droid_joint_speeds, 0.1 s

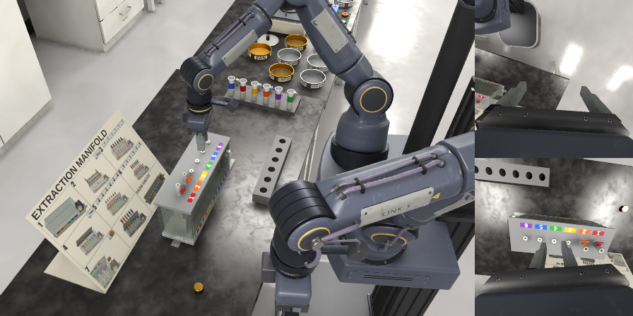R joints -4 41 20 90 -36 64 43, 499 -99 247, 0 0 -100, 6 100 0, 29. L joints -9 -12 -32 95 -25 87 -23, 281 450 432, 0 0 -100, 0 100 0, 110. Torso joints 573. Base. Camera 334 807 1115, 5 -70 -71, -100 -8 0

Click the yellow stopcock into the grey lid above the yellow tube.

[0.51, -0.48, 0.05, 0.62, -0.06, -0.30, -0.81, 0.74, 0.00, 0.00, 0.00, 0.00, 0.00, 0.00, 0.00, 0.00, 0.000, 0.000, 0.000, 0.00]
